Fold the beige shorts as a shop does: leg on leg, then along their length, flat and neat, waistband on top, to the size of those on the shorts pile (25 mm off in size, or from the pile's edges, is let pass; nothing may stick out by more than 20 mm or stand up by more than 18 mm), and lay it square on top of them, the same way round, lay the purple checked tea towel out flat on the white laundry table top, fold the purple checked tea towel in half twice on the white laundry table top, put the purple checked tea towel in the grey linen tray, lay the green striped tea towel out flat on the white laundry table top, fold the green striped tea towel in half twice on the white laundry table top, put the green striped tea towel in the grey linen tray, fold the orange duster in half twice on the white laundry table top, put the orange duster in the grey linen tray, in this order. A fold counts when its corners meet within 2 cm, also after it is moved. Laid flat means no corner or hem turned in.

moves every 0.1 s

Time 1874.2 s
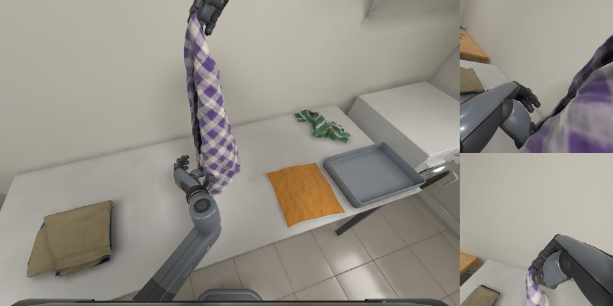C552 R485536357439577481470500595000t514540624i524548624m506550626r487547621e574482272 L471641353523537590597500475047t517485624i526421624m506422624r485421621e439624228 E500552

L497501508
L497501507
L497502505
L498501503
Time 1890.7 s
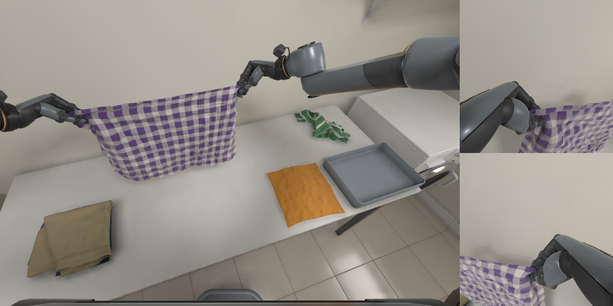C552 R509597394432570479470500595000t514540624i524548624m506550626r487547621e583530306 L397596358567571521530500405000t515457623i524450625m506450626r487452621e375531242 E500552

hold
hold
hold
hold
hold
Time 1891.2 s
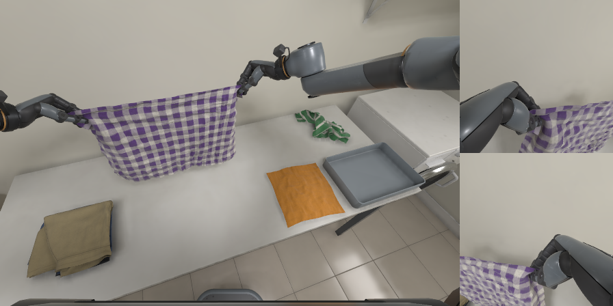C552 R509597394432570479470500595000t514540624i524548624m506550626r487547621e583530306 L397596358567571521530500405000t515457623i524450625m506450626r487452621e375531242 E500552

hold
hold
hold
L500498500500500501500
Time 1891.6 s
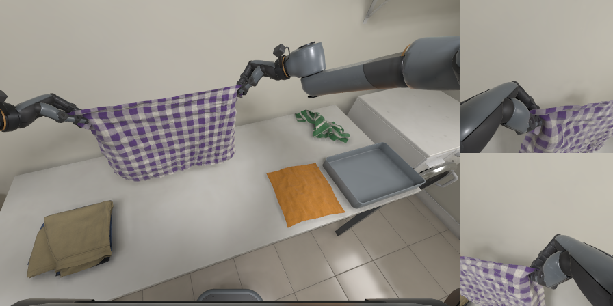C552 R509597394432570479470500595000t514540624i524548624m506550626r487547621e583530306 L397596358567571521530500405000t515457623i524450625m506450626r487452621e375531242 E500552

R500501500499500502500 L502493500500500502500
R500502500498500504500 L502488501499500504500
R500504499498500505500 L502486501498500505500
R500507499499499506500 L502485500498500505500
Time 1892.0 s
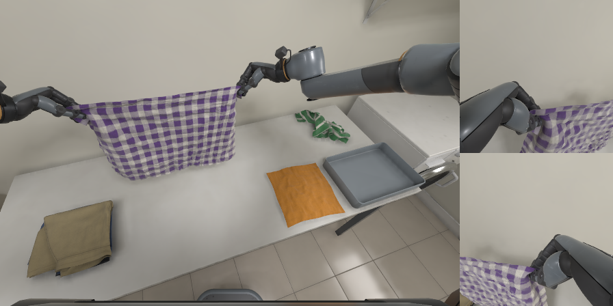C552 R508598394428566477470500595000t514539624i524548624m506550626r487547621e584532307 L398591359563575520530500405000t515457623i524449625m506450626r487452621e375532241 E500552

R500507500499499506500 L502485500499500506500
R499508499498500506500 L502488501499500505500e502495499
R498512499497500508500 L501492501499501503500e503493502
R498514499497500509500
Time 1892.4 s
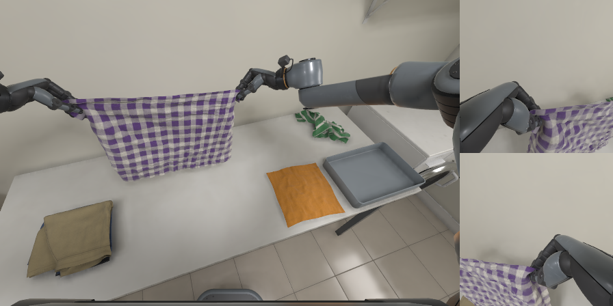C552 R507602394422557475469500595000t514539624i524548624m506550626r487547621e585539308 L398587359558579519530501405000t515457623i524449625m506450626r487452621e375530241 E500552

R499508500
R500502500
hold
hold
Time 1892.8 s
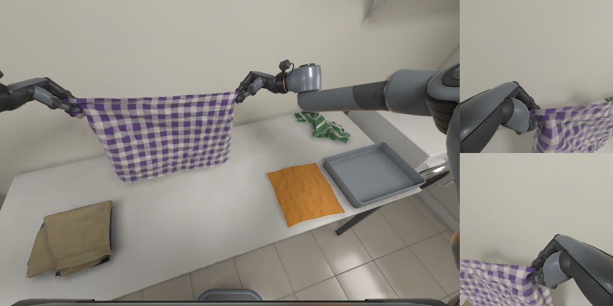C552 R507603393420554475470500595000t514539624i524547624m506550626r487547621e585543308 L398587359558579518530501405000t515457623i524449625m506450626r487452621e375530240 E500552

hold
hold
hold
hold
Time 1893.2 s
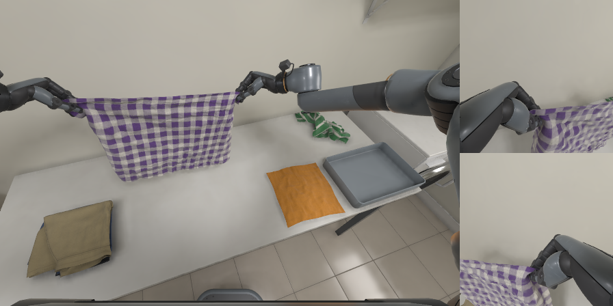C552 R507603394420554475470500595000t514539624i524547624m506550626r487547621e585542308 L398587359558579519530501405000t515457623i524449625m506450626r487452621e375530241 E500552

hold
R501497499500500499500
R502494499501500498500 L499499500
R501495500501500498500
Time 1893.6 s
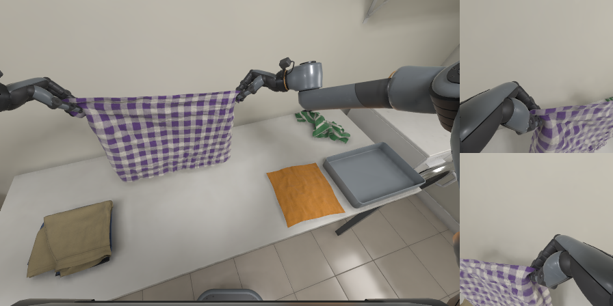C552 R507602393421556475470500595000t514539624i524547624m506550626r487547621e585541307 L398587359558579519530501405000t515457623i524449625m506450626r487452621e375530241 E500552

R501499500
hold
hold
hold
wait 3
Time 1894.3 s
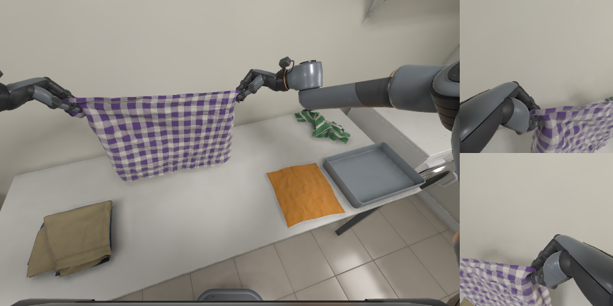C552 R508602394421557475470500595000t514539624i524548624m506550626r487547621e585541307 L398587359558579519530501405000t515457623i524449625m506450626r487452621e375530241 E500552

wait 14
R501500500 L501499500
R502500500 L502499501 B500500502
R504500499 L503500502500501500500 B500500504
R505500499 L503500502 B500500508
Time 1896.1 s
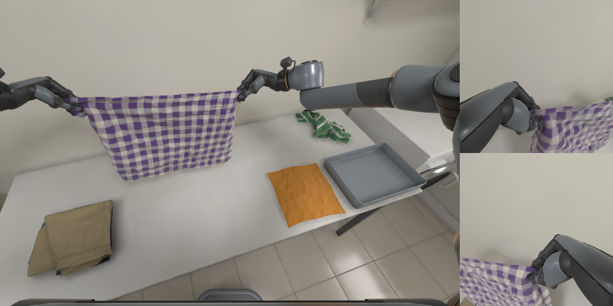C552 R509602393421557475470500595000t514539624i524548624m506550626r487547621e586541307 L399587360558579518529500404000t515457623i524449625m506450626r487452621e375530242 E500552

R505500499500501500500 L504500502 B500500511
R506499499 L505500503500501500500 B500500513
R509499499500502500500 L508500505500502500500 B500500515
R514500499500503500500 L511499508500502500500 B500500516
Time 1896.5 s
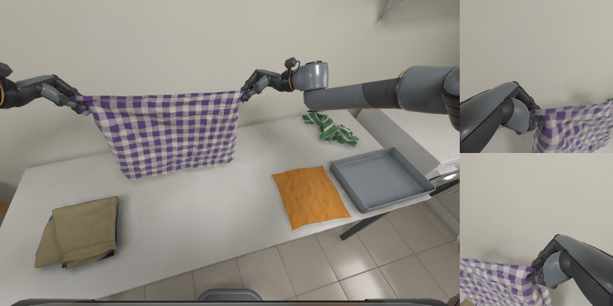C552 R512602393421557477472500596000t514539624i524548624m506550626r487547621e588540305 L402587362559579517527501404000t515457623i524449625m506450626r487452621e376529245 E500552

R518500498500503500500 L514500510500503500500 B500500518
R520500498500503500500 L517500511500503500500 B500500519
R521500497499503500500 L518500511500503500500 B500500521
R523500497499503500500 L519499511500504500500 B500500522
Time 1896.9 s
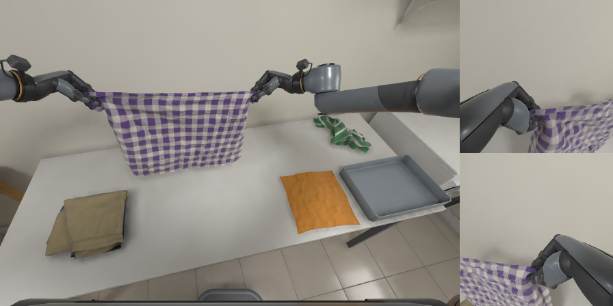C552 R521602392420557481477500597000t514539624i524548624m506550626r487547621e594539302 L409587367559579514522500403000t515457623i524449625m506450626r487452621e378527251 E500552

R524499496500504500500 L520500512500504500500 B500500523
R525500495500504500500 L521500513500504500500 B500500523
R526499495500504501500 L522499513500504500500 B500500523
R527500495500504501500e514495488 L524500513500504500500e511491519 B500500523
